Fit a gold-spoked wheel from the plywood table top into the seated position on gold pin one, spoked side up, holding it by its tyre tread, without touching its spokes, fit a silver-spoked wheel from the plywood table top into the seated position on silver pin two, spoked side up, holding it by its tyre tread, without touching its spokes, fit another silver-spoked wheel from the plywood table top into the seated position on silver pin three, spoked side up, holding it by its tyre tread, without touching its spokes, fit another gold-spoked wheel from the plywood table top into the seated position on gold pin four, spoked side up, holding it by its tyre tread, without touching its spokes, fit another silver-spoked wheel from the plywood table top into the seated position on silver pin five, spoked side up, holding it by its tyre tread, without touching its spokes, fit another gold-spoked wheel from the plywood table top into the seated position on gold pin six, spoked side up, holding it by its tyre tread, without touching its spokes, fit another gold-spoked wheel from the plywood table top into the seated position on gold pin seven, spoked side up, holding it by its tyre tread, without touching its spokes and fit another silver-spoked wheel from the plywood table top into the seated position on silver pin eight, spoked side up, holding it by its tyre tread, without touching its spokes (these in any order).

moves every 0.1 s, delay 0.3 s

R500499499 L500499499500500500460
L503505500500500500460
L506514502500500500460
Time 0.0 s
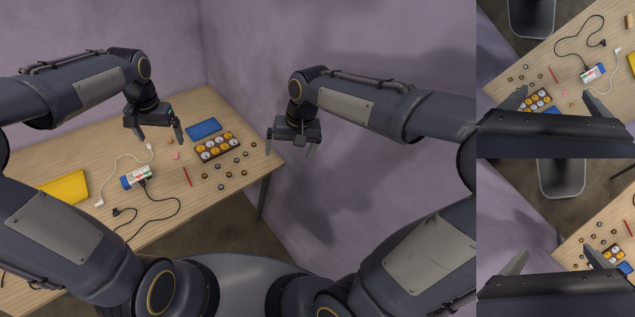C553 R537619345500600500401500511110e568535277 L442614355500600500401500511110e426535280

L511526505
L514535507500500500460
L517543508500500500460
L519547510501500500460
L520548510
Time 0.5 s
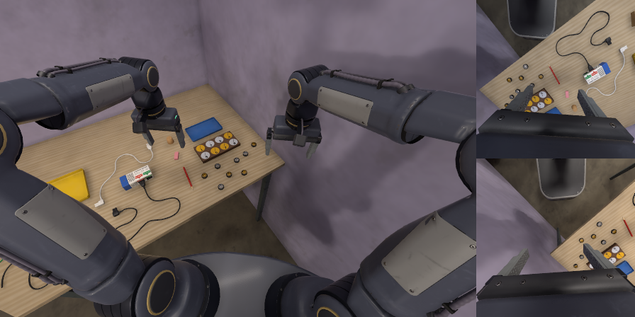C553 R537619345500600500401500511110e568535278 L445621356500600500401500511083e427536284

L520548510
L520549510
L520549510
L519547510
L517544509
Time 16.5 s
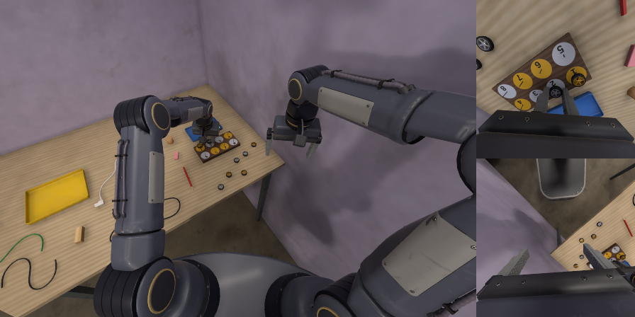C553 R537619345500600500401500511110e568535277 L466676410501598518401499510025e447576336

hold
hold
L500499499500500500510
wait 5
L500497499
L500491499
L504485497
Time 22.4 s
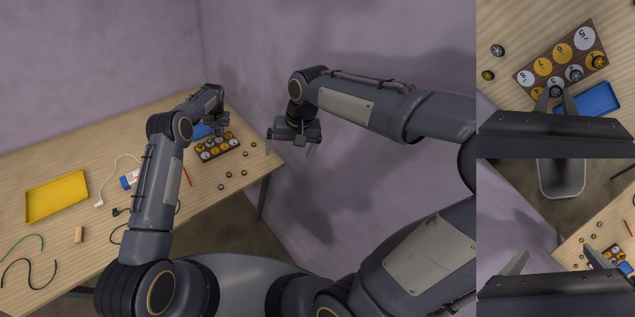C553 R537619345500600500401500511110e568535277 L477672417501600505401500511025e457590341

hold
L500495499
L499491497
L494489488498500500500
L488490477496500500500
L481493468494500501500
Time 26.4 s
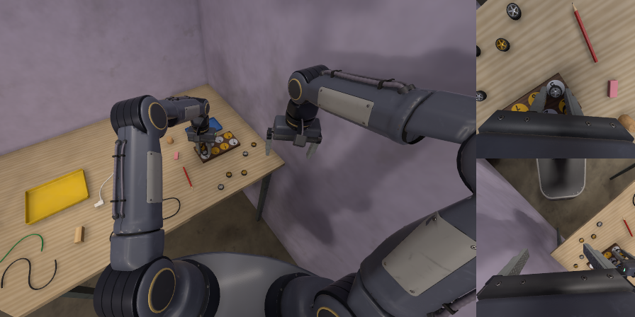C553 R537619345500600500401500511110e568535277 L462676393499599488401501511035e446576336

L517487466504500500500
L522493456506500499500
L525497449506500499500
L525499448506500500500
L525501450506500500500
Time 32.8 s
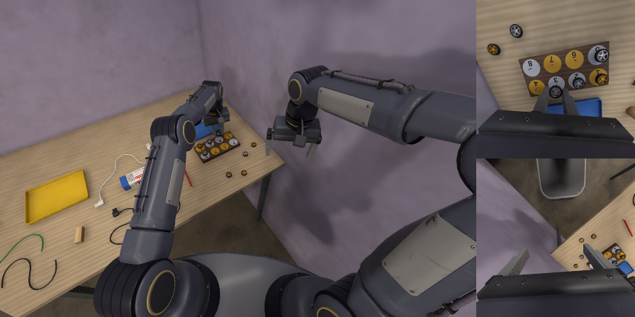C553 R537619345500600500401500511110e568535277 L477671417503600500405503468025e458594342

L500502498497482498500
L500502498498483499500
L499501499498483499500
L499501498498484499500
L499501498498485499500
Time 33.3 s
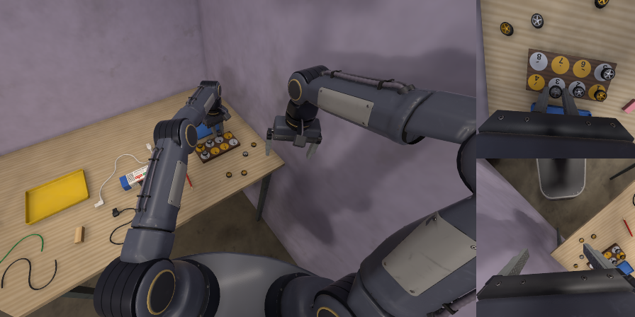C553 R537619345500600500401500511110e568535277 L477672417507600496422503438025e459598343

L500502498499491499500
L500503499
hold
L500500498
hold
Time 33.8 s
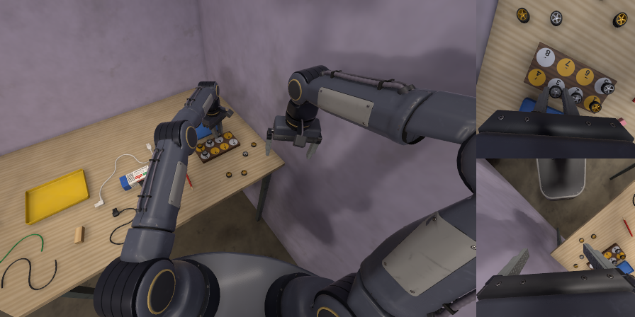C553 R537619345500600500401500511110e568535277 L477673417509599495441502419025e458600343

hold
hold
L500500498
L500501498
L500502498
L500503498
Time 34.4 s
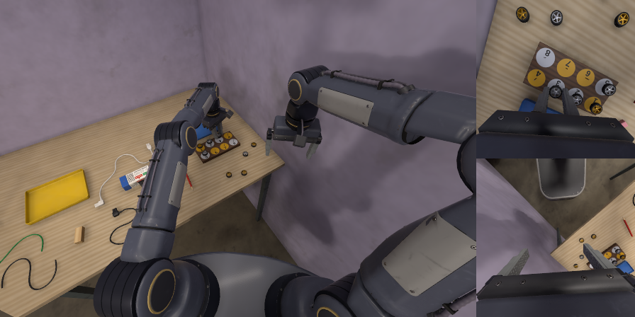C553 R537619345500600500401500511110e568535277 L477674417510599495441502419025e458600343

L499503498
L499503498
L500503498
L500503498
L500502498
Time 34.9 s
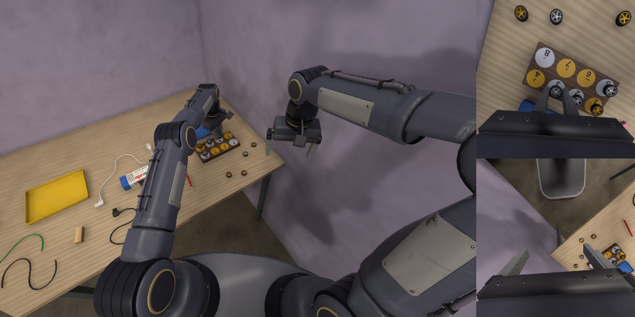C553 R537619345500600500401500511110e568535277 L477675416510599495441502419025e458600343

hold
hold
L500500498500500500510
hold
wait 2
L500499499
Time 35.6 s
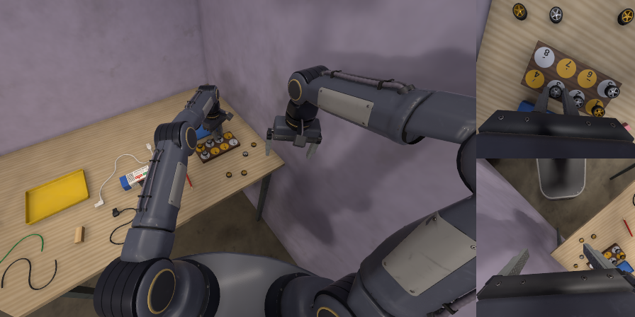C553 R537619345500600500401500511110e568535277 L477677416510599495441502419025e458601343

hold
L500495499
L500487498
L504482498502504501500
L510483497505511502500
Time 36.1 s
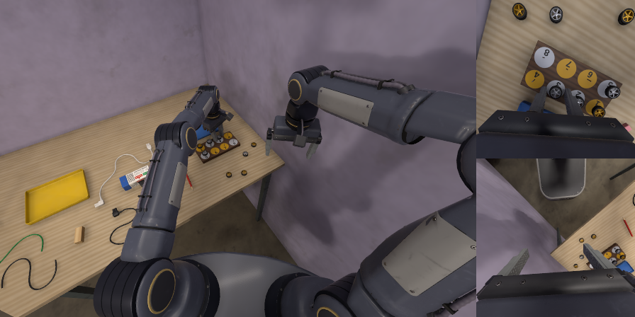C553 R537619345500600500401500511110e568535277 L477677416510599495441502419035e458601343

L518488497506516503500
L525493496507518504500
L530497496507519504500
L531498495507519503500
L532499495507519503500
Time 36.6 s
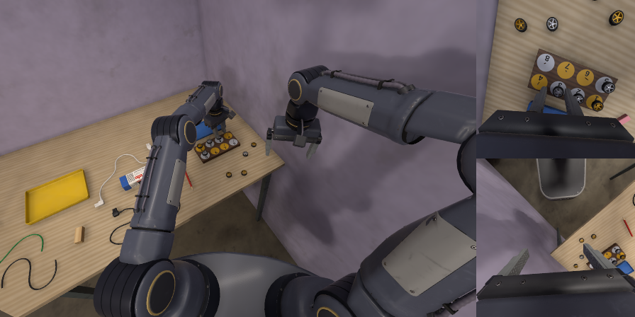C553 R537619345500600500401500511110e568535277 L480670416507600499431504428035e459593342

L532499496508519504500
L530499496508518504500
L530499496507518503500
L531499496507518503500e512498496
L531500496507518503500
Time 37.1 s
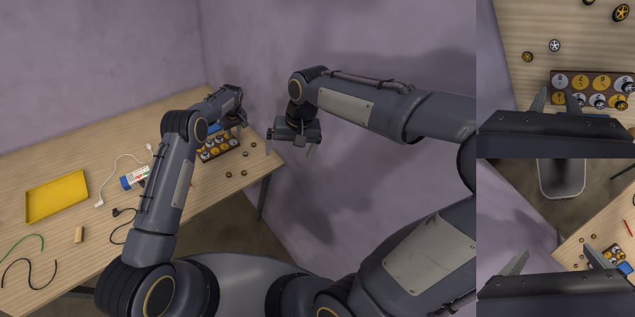C553 R537619345500600500401500511110e567535277 L497670414502599511410507457035e468586338

L529502496507519503500
L526505496507519504500
L520509497507517503500
L512512498506514503500
L504513498504510502500
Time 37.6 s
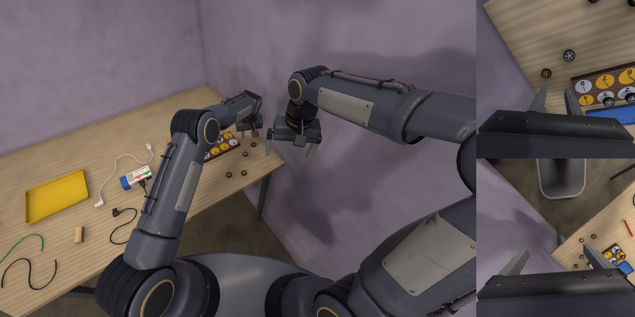C553 R537619345500600500401500511110e567535277 L512670413502597523401504489035e475584336

L502513498
L499511499
L499508500
L499505499
hold
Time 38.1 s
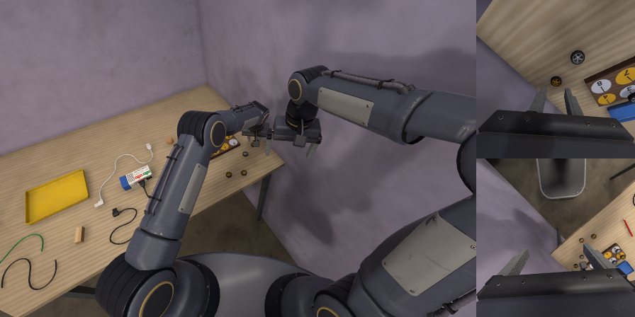C553 R536619345500600500401500511110e567535277 L519676412503595531401500511035e478585335

hold
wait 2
L500506500
L500512500
L499512499
L499506499
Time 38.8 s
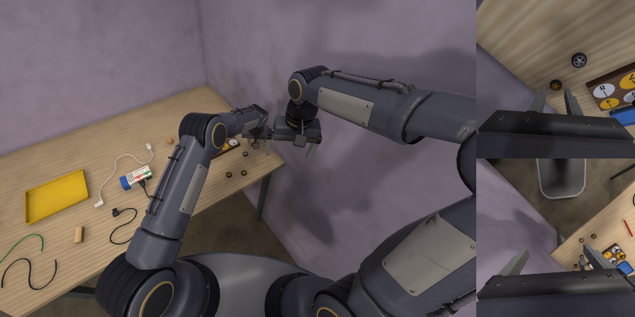C553 R536619345500600500401500511110e567535277 L518679412503595531401500511035e479586335

hold
hold
L500499499500500500487
hold
hold
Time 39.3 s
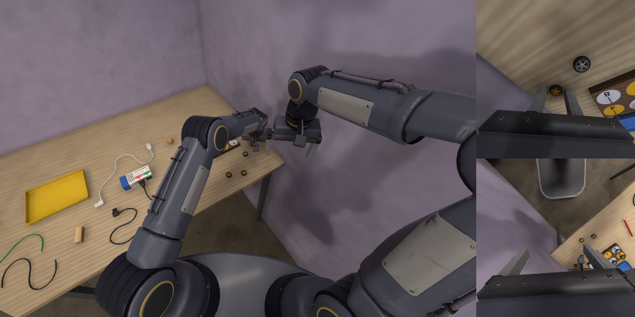C553 R536619345500600500401500511110e567535277 L518683412503595531401500511035e479589336

hold
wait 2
L499498499
L499490499500500500496
L499480499
L496472500
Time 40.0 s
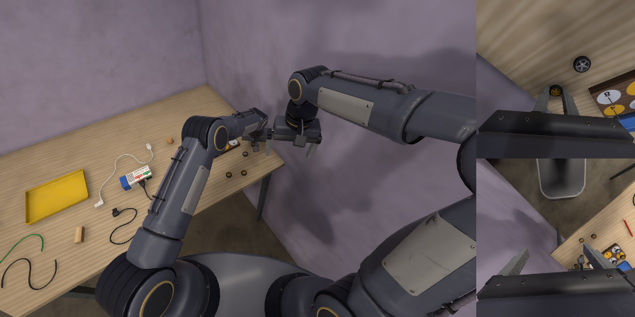C553 R536619345500600500401500511110e567535277 L519683412503595530401500511025e479589336

L490470502
L477475508
L465484513
L457492515
L455497515
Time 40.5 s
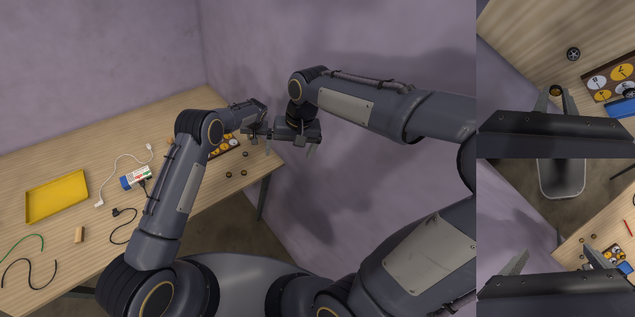C553 R536619345500600500401500511110e567535277 L516672413503595531401500511025e477583335

L459499514
L461500514
L470502511
L478504507
L489506503
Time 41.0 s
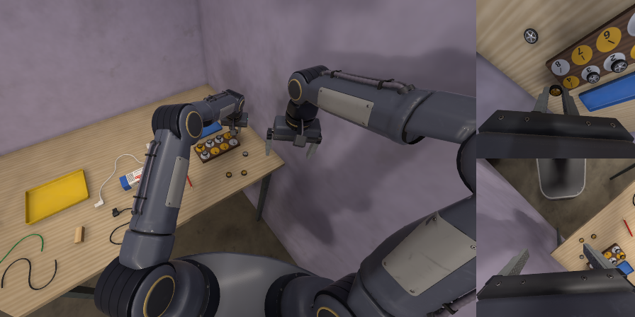C553 R537619345500600500401500511110e568535277 L495669421503595530401500511025e465581337

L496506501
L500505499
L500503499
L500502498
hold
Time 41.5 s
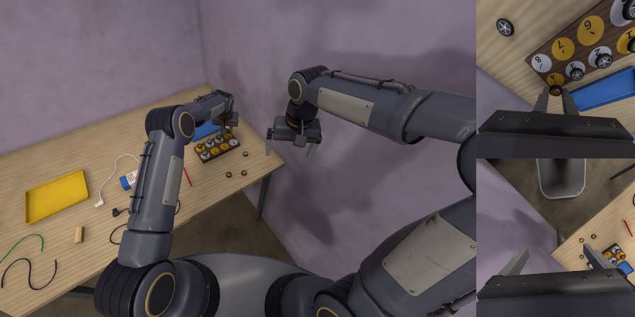C553 R537619345500600500401500511110e568535277 L487672424503595530401500511025e459584339

hold
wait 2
L500496499
L500495499
L500496499496500500500
L501500498492500501500
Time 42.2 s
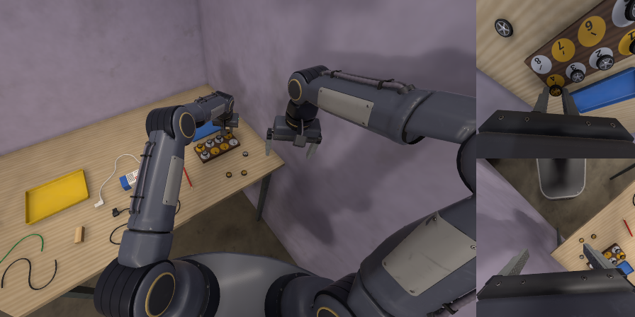C553 R537619345500600500401500511110e568535277 L487673424503595530401500511025e460585339

L501503498493500501500
L501503499497500500500
L499501499
hold
hold
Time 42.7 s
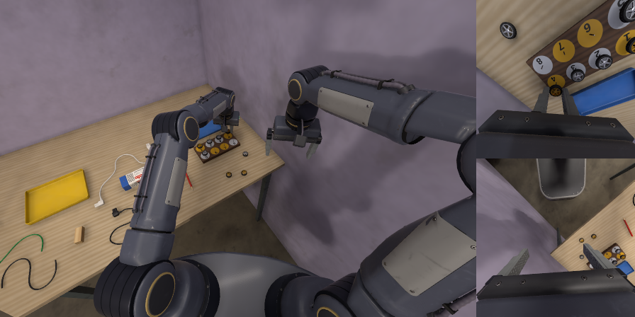C553 R537619345500600500401500511110e567535277 L487673424502597523401500511025e461589340

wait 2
L500500499
L500501499
L499503499
L499503499
L499503499
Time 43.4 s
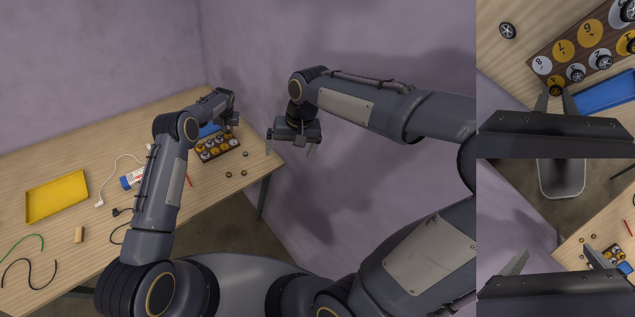C553 R537619345500600500401500511110e568535277 L487674424503597522401500511025e461590341

L500503499
L500503499
L500502499
L500502499
hold
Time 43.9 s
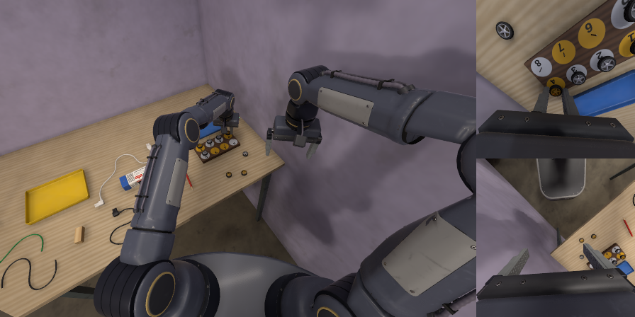C553 R537619345500600500401500511110e568535277 L487676424502597522401500511025e461591341

hold
L500499499
hold
hold
hold
L500499499500500500510
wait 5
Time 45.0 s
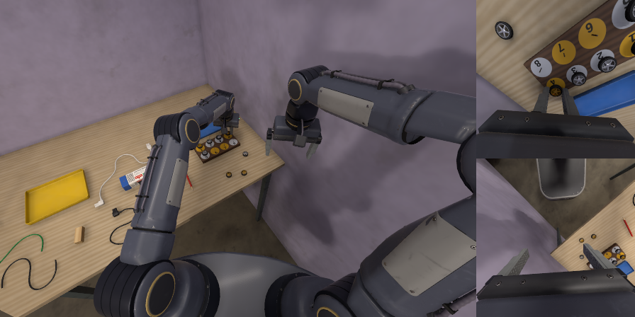C553 R537619345500600500401500511110e568535277 L487676424502598522401500511025e461591341

L499497499
L499490499
L502485495
L509484487499500500500
L516488478
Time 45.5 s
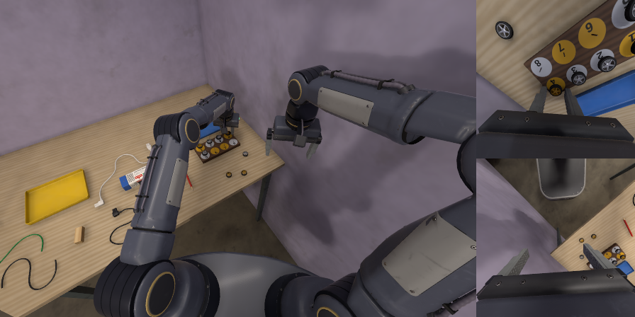C553 R537619345500600500401500511110e568535277 L487675424502597522401500511035e461591341

L523492470498500500500
L526496465497500500500
L528498464497500500500
L527501465498500501500
L525504467498500501500
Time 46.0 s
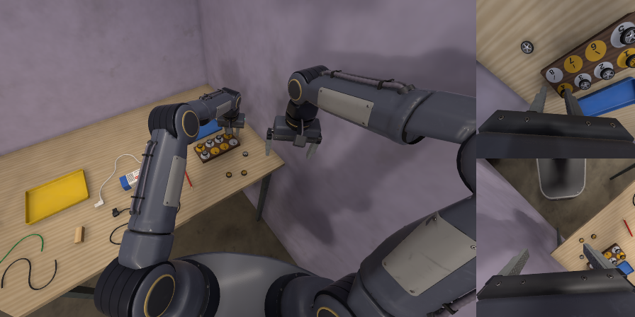C553 R537619345500600500401500511110e568535277 L495670414503598520401500511035e462582338

L521508472498500500500
L513512482498500500500
L506515491
L503516496
L500513498
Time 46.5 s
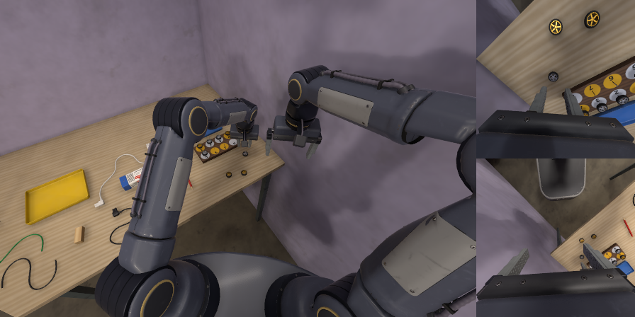C553 R536619345500600500401500511110e567535277 L507672399502599517401500511035e469573332

L499509499
L499505499
hold
hold
hold
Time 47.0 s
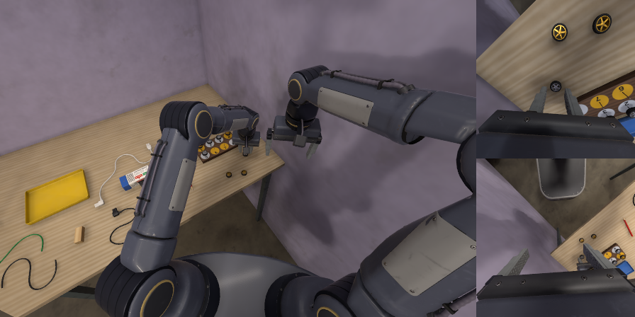C553 R537619345500600500401500511110e567535277 L508679397501599516401500511035e471576334

L500506500
L500512501
L499512501
L499506500
hold
hold
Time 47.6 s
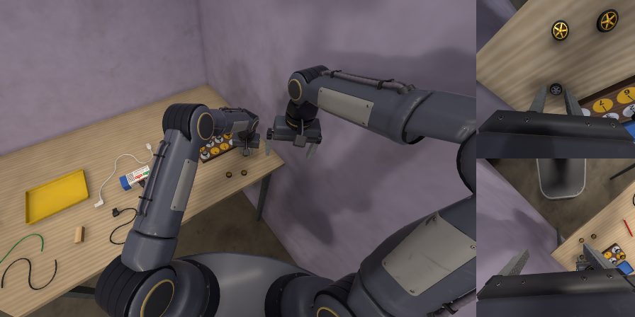C553 R537619345500600500401500511110e567535277 L508682397501599516401500511035e472579335

L500500499500500500488
hold
hold
hold
hold
L500499499500500499496
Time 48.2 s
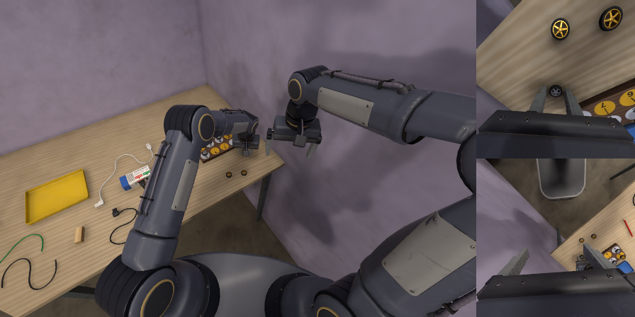C553 R537619345500600500401500511110e567535277 L508684398501599516401500511035e472580335

hold
L499499499500500500500
L499497499
L500489499
L499480500
